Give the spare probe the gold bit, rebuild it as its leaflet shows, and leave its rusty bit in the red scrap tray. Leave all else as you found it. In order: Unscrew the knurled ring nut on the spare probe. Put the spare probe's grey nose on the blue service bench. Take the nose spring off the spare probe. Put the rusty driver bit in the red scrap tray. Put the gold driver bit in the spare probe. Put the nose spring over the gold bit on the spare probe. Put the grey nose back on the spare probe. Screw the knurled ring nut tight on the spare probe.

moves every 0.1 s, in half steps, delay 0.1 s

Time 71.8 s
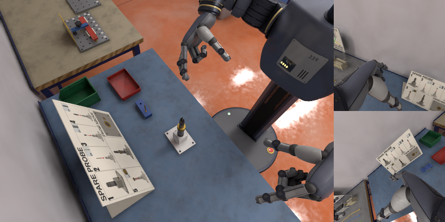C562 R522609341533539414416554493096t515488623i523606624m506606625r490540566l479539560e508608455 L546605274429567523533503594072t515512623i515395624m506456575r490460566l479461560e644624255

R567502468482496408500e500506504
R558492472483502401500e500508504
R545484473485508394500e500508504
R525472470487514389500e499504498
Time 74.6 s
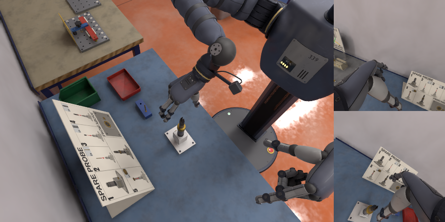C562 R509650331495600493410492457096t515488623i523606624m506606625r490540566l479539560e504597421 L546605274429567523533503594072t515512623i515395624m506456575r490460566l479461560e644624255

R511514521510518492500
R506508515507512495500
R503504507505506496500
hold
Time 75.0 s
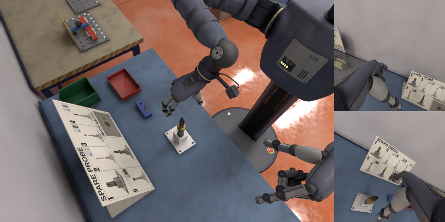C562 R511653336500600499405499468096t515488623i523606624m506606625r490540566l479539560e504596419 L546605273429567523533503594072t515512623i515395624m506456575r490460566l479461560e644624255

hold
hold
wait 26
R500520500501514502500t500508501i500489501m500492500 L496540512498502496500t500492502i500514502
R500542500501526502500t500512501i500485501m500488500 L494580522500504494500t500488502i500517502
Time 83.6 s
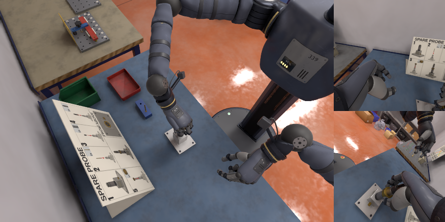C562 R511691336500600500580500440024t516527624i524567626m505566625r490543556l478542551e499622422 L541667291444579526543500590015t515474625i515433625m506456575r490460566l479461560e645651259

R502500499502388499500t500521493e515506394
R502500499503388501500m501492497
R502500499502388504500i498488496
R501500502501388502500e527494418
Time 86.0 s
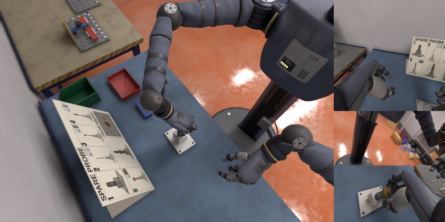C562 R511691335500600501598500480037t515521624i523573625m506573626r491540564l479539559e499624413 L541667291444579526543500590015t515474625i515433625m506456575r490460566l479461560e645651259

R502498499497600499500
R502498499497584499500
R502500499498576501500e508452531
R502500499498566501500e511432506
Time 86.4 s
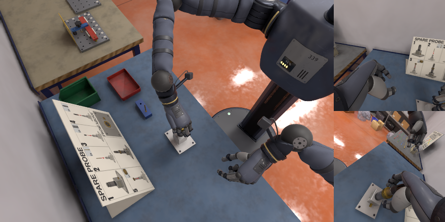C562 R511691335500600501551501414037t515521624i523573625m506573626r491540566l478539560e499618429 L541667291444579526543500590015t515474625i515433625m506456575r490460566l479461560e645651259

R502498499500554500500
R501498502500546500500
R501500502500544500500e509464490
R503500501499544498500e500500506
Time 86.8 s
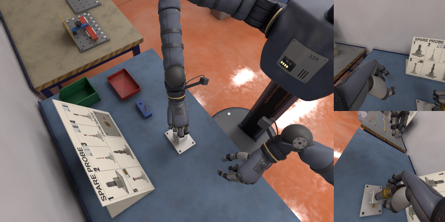C562 R511691335500600500510500401037t515521624i523573625m506573626r491540566l478539560e502604428 L541667291444579526543500590015t515474625i515433625m506456575r490460566l479461560e645651259

R502500499502552499500e491538515
R500500500500566500500e486564519
R497498499498576501500e487562501
R497498499498586501500
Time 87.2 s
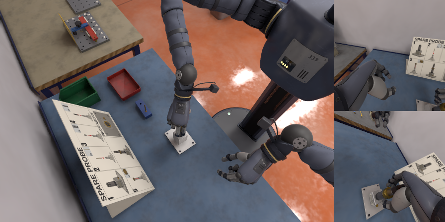C562 R511691336500600501471501404037t515521624i523573625m506573626r491540566l478539560e501610430 L541667291444579526543500590015t515474625i515433625m506456575r490460566l479461560e645651259

R499498498501600502500
R501500497501608502500e498508406
R501502497500610500500
R499502498502612499500e512508391
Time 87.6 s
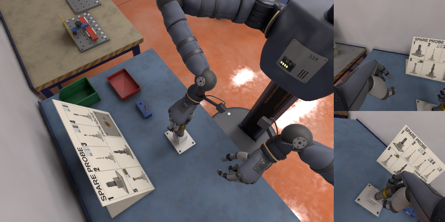C562 R511691336500600499416500446037t515521624i523573625m506573626r491540566l478539560e499616419 L541667291444579526543500590015t515474625i515433625m506456575r490460566l479461560e645651259

R500500500502612499500
R502500499503612501500e521516405
R504502500504610498500e528492411
R503502501504610498500e534466419
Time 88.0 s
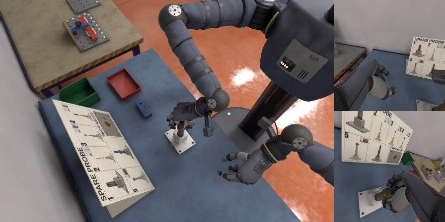C562 R511691335500600499401500516037t515521624i523573625m506573626r491540566l478539560e502619399 L541667291444579526543500590015t515474625i515433625m506456575r490460566l479461560e645651259

R500498500502612499500e538452428
R502498499502584499500e530464451
R501496497500538500500
hold
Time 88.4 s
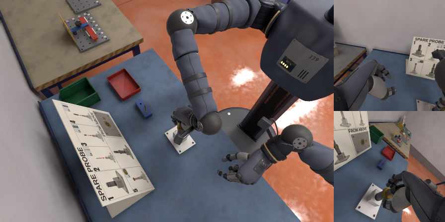C562 R511691335500600500447500585037t515521624i523573625m506573626r491540566l478539560e509612384 L541668291444579526543500591015t515474625i515433625m506456575r490460566l479461560e645651259

hold
Rm500498500
Rt500503500i500499500m500498499
Rt501513498i500494499m500493498r500500498l501500498
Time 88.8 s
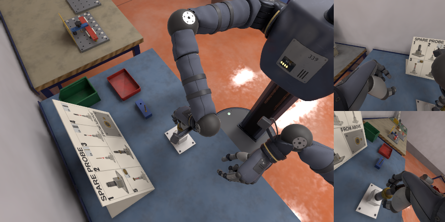C562 R511691335500600500450500587037t515521624i523573625m506573626r491540566l478539560e509611384 L541667291444579526543500590015t515474625i515433625m506456575r490460566l479461560e645651259

Rt500504500i500495500m500495500r499500500l501500500
Rt500498500i500496500
R499500503t500502500i500500501m500499500r500500501l500500501
Rt501520495i499493498m500493497r500500499l500500499
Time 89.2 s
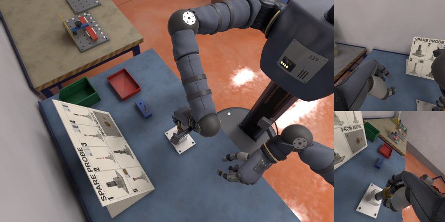C562 R511691335500600500450500586029t515524624i524569625m506568625r490540565l479539559e509611384 L541667291444579526543500590015t515474625i515433625m506456575r490460566l479461560e645651259

Rt503535487i498485495m499487494r500500497l500500497
R500500500502494499500t504537485i498483494m499484493
R499500503500456500500t503534486m499483493r500500497l501500497e498482512
R499500503500414500500t503531488i498485495m500484494r500500497
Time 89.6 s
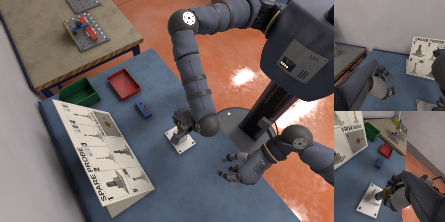C562 R511691335500600500448500586024t516527624i523567625m506567624r490540563l479539557e509611384 L541668290444579526543500590015t515474625i515433625m506456575r490460566l479461560e645651259

R499500503500392500500t502529490i499486496m500486495l501501498
R499500503500388500500t501526491i499488497m500489496r500500497l500501498e484468556
R499500503500390500500t501522493i499491498m500490497l500500498
R498500501500390500500t500519494i499493498m500492497r500501497l500500498e480478582
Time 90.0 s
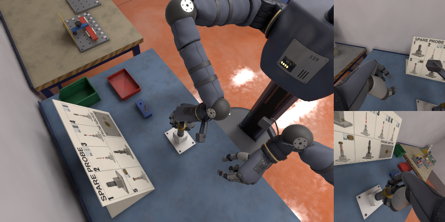C562 R511691335500600500408500540025t516527624i524566625m506567625r490540561l479540555e507605392 L542667291444579526543500590015t515474625i515433625m506456575r490460566l479461560e645651259

R498500501499388498500t500516496i499494499m500493498l500501498e473504604
R500500500499388498500t500514497r500501498e469534621
R498500501497388499500m500493498r500501499l500501499
R498502501497392499500i499494498r500501499l500501499
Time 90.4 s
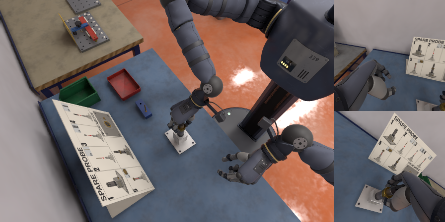C562 R511691335501600501413501450026t516526624i524567625m506567625r490541557l478541552e502606413 L542667291444579526543500590015t515474625i515433625m506456575r490460566l479461560e645651259

R501502502498406501500t500514496m500494498
R501502502500422500500t499513496r499501499
R500502500499430498500t499515496m499493498r499501499e510466513
R500502500499440498500t500518495i499491498m499490497
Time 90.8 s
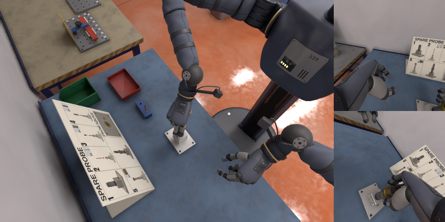C562 R511691336500600501466501406026t516527624i523568625m507568625r490542556l478542551e501606428 L541667291444579526543500590015t515474625i515433625m506456575r490460566l479461560e645651259

R498500501499450498500t501522493i499489497m500489496e505482496
R497500499500456500500t501523493m500488496r500501500e494522511
R497500499498456501500t501522493
R498500501498456501500i499491498m500490496
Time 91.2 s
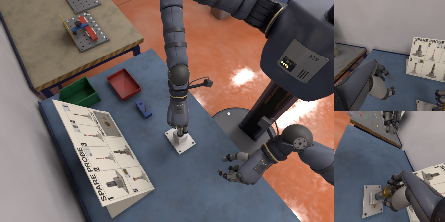C562 R511691336500600501501501400025t515527624i524567625m506567625r490542556l478542551e502603428 L542667291444579526543500590015t515474625i515433625m506456575r490460566l479461560e645651259

R500500500500448500500t501521494
R499502498502436499500
R499500498499428498500t501519495i499492498
R500500500499416498500t501517495i499493498m499492497e493544462
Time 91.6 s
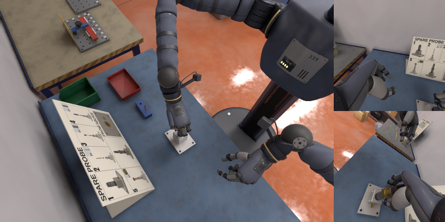C562 R511691336500600501543501410025t515527624i524567625m507567625r490543556l478542551e500615430 L541667291444579526543500590015t515474625i515433625m506456575r490460566l479461560e645651259

R500500500500402500500t501518495
R500500500500392500500t501517495e500524409
R502500499500388500500
R502500499500388500500t501518495m500491497e514508397
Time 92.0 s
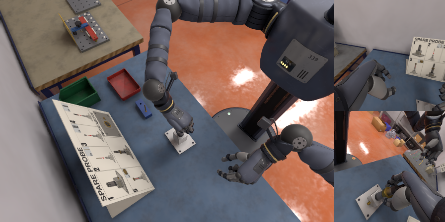C562 R511691336500600500591500458025t515527624i524567625m506567625r490543556l478542551e499623417 L541667291444579526543500591015t515474625i515433625m506456575r490460566l479461560e645651259

R502500499500388500500
R502500499501388502500e525502403
R502500499501388502500t501519494i499492498
R502500499501388502500e528490430
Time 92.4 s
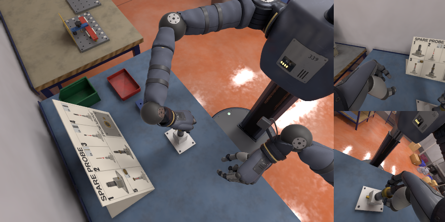C562 R511691335501600499592499538025t516526624i524567625m506567625r490543556l478542551e502625397 L541668291444579526543500590015t515474625i515433625m506456575r490460566l479461560e645651259

R503500501501388502500
R501500502502416504500t500509498i499496499m500496499e517482463
R501500502502462504500t499500500i500501500m500501500
R501500502501490502500t499499500i500502500m500502500
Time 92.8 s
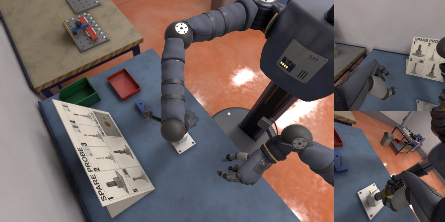C562 R511691335501600500541500591026t517526624i524567625m506567625r490543556l478542551e507623385 L541667291444579526543500590015t515474625i515433625m506456575r490460566l479461560e645651259

Rt499498500i500503500m500503500
Rt499497500i500504500m500504500
Ri500503500
hold
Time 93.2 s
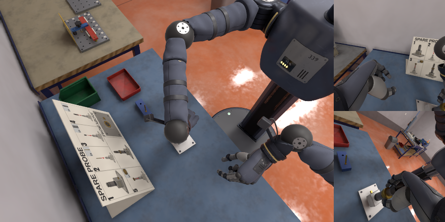C562 R511691335501600500537499593032t516523624i524570625m506570625r490543556l478542551e507622385 L541667291444579526543500590015t515474625i515433625m506456575r490460566l479461560e645651259

Rm500501500r500498503l501498502
R498500501500530500500i500501500r500499503l500499503
R498500501498574501500m500501500r500498506l501498506
R498502501500602500500t499500500r500500504l500500504e480510547
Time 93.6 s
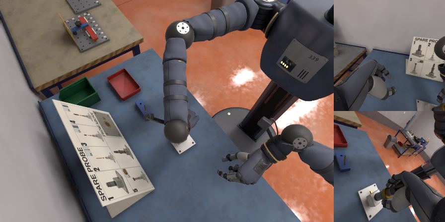C562 R511691335501600500545499589036t516521625i524572625m506572625r490542558l478540553e507623385 L542667291444579526543500590015t515474625i515433625m506456575r490460566l479461560e645651259

R498500501500610500500l500500502
R498498501500612500500r500500502l500500502
R501498502500612500500r500500502e474500590
R501500502500612500500r500500502
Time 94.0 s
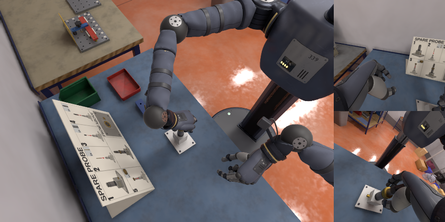C562 R511691335500600500595500531037t515521625i524573625m506573625r490541563l478540557e502625398 L541667291444579526543500590015t515474625i515433625m506456575r490460566l479461560e645651259

R501500502498610501500r500500502l501500501e484488604 Le499498498
R501500502498610501500
R500498500498612501500r500499501e499472598
R500498500497602499500r500499501l500499501
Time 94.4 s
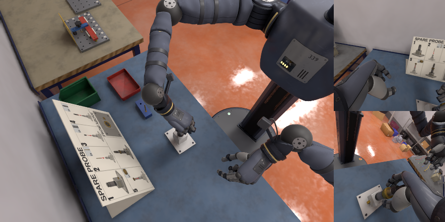C562 R511691335499600501592501461037t515521625i524573625m506573625r490541565l479540559e499623419 L541668291444579526543500590015t515474625i515433625m506456575r490460566l479461560e645651258

R500498500497588499500e507460553
R502498499498578501500
R502498499498566501500e512432508
R502500499500554500500
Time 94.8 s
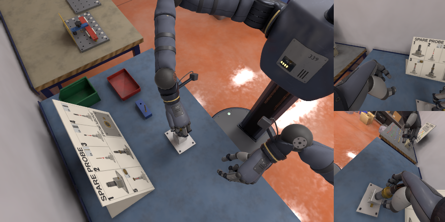C562 R511691335500600501543501410037t515521625i524573625m506573625r490540566l478539560e500614430 L541667291444579526543500590015t515474625i515433625m506456575r490460566l479461560e645650258

R502498499500546500500e514438481
R503500501500544500500e509466490
R503500501500544500500e500500504
R501500502500552500500e491542515
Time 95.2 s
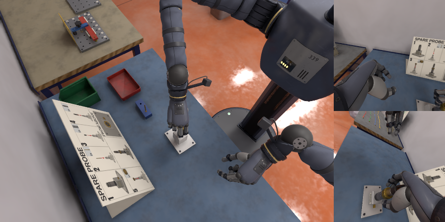C562 R511691335500600500506500400037t515521625i524573625m506573625r490540566l478539560e502602428 L541668291444579526543500590015t515474625i515433625m506456575r490460566l479461560e645651258

R498500501500566500500e485566517
R496500500500576500500
R497498499498588501500
R501498497501602502500
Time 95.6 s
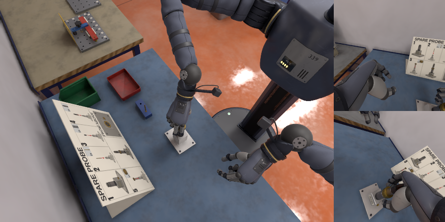C562 R511691336501600501457501410037t515521625i524573625m506573625r490540566l478539560e500612430 L541667291444579526543500590015t515474625i515433625m506456575r490460566l479461560e645650258

R503500497501610502500
R501500497501610502500e506508394
R499500498500610500500
R500500500502612499500e517514400
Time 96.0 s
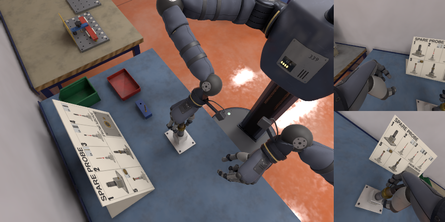C562 R511691335500600499410500457037t515521625i524573625m506573625r490540566l478539560e500616413 L541667291444579526543500591015t515474625i515433625m506456575r490460566l479461560e645651258

R503502501504612498500
R503502501504612500500e527496413
R503502501504610498500e536460418
R501498497502610499500e538452428
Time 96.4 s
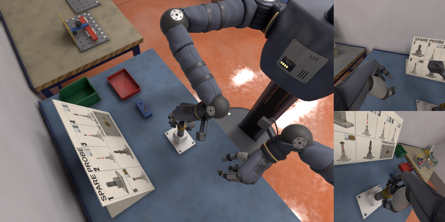C562 R511691336500600500412500547037t515521625i524573625m506573625r490540566l478539560e504619394 L541667291444579526543500590015t515474625i515433625m506456575r490460566l479461560e645651258

R501496497500580500500e527470454
R500498500500534500500
R499500503
hold
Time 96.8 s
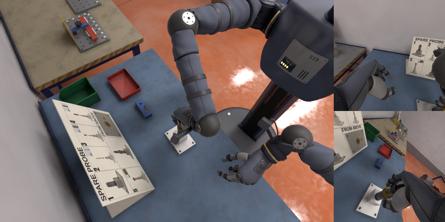C562 R511691335500600500450500587037t515521625i524573625m506573625r490540566l478539560e509612384 L541668290444579526543500590015t515474625i515433625m506456575r490460566l479461560e645651258

Rt500502500i500499500m500499500
Rt500503499
Rt501513497i499495499m500495499r500500498l501501498
Rt500502500i500497500m500497500r500500501l501500500
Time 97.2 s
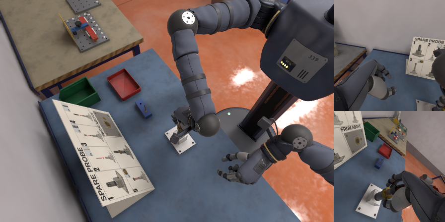C562 R511691336500600500450500587035t515522625i524572625m506572625r490540566l478539560e509612384 L541667291444579526543500590015t515474625i515433625m506456575r490460566l479461560e645651258

R500498500t501509498i499496499m500496499r500500499l500500499
Rt501518495i499493499m500493498r500500497l500500498
Rt502520494i499493498r500500497l501500497
Rt502525491i499490497m499490496r500500497l501501497
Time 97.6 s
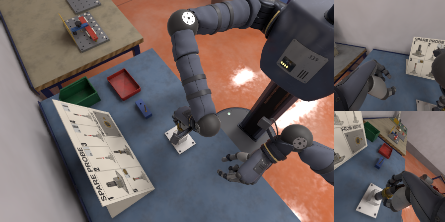C562 R511691335500600500450500586027t515526624i523568625m506568624r490540565l479539558e509612384 L541667291444579526543500590015t515474625i515433625m506456575r490460566l479461560e645651258

Rt504535485i498484495m499484493r500500497l501501498
R499498503500488500500l500500498
R499498503500446500500t504536485i498482495m500483494r500500497l500500498
R499498503500408500500t503534486i498483495m500484494l500500498e490470534
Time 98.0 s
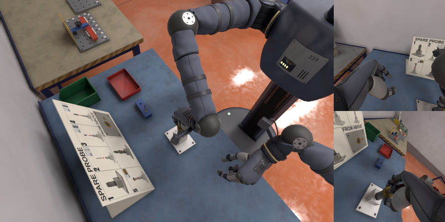C562 R511691335500600500449500586024t516528623i523567624m506568624r490540561l479540555e509612384 L541667291444579526543500590015t515474625i515433625m506456575r490460566l479461560e645651258

R499498503500392500500t503533487i498484496m500485495r500501497l500501498
R499500503500388500500t502529489i498487496m500487495l500501498e484466561
R498500501500388500500t501524492i499490497m500490496
R498500501500390500500t501520494i499492498m500492497r500501499l500501499e479478586
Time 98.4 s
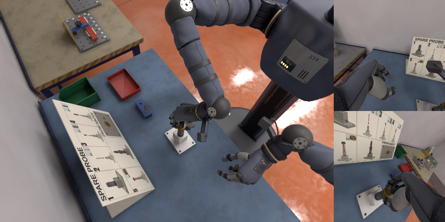C562 R511691335500600500407500536024t516528624i523567625m506567624r490541558l479540553e507605393 L542667291444579526543500590015t515474625i515433625m506456575r490460566l479461560e645651258

R498500501499390498500t501517495i500493498m500493498l500501499e472508606
R498500501499388498500t501516496i499494499m500494498e472532622
R498500501497388499500r499501499e482536620
R500500500498394501500t501519494i499493498m500493497
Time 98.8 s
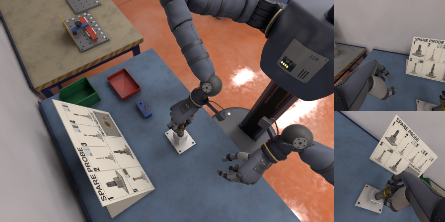C562 R511690335501600501410501456025t515527624i524567625m506568625r490542557l478542551e501606414 L542667291444579526543500590015t515474625i515433625m506456575r490460566l479461560e645650258

R500500500498408501500t501520494i499492498m500492497r500501499
R500502500499422498500t500520494e506480536
R500500500499430498500t501522493i499490497m500490497
R500500500499440498500t501523492
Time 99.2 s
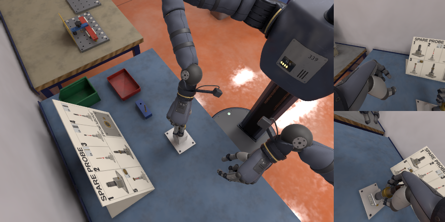C562 R511691336500600501469501405025t515527624i523567625m506568624r490543556l478542551e501606429 L541667291444579526543500590015t515474625i515433625m506456575r490460566l479461560e645651258

R499500498497450499500e501498502
R499500498498454501500t501516496i499494499m500493498e492534512
R499500498500454500500t501517495e487560521
R499500498500450500500t502520494i499492498m500491497e487574516
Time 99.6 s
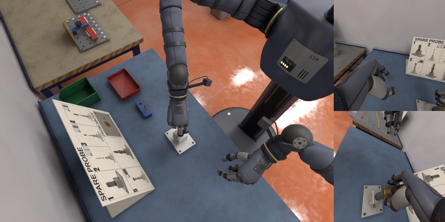C562 R511690336500600500508500400025t515527624i524567625m506568625r490543556l478542551e502606430 L541667291444579526543500590015t515474625i515433625m506456575r490460566l479461560e645650258

R499500498500436500500t502522493i499491497e489584509
R501500497500424500500t501521494e490590491
R502500499500414500500i498492498 Le499504503
R500500500502402499500m499492497
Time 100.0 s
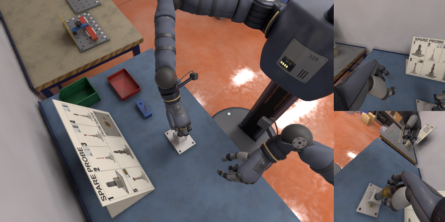C562 R511690335499600500551500414025t515527624i524567625m507567625r490543556l478542551e499623431 L541667291444579526543500590015t515474625i515433625m506456575r490460566l479461560e645650258

R502500499502392499500
R502500499501388497500e505518401
R502500499502388499500
R502500499502386499500t501519494e520496395
